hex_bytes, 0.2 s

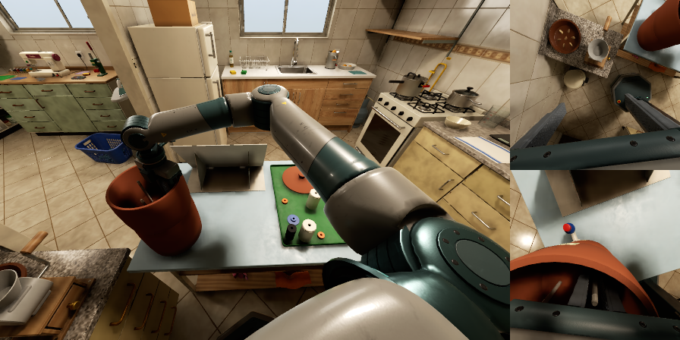R -287 484 375, 0 100 0, 91 0 -42, 21. L -573 189 -62, 0 100 0, 86 0 51, 128. Base. Head -31 43. Camera 689, 0 68 73, 100 0 0

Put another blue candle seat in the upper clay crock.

7FF8027FB802806800B72800800800800800800000800800800800800
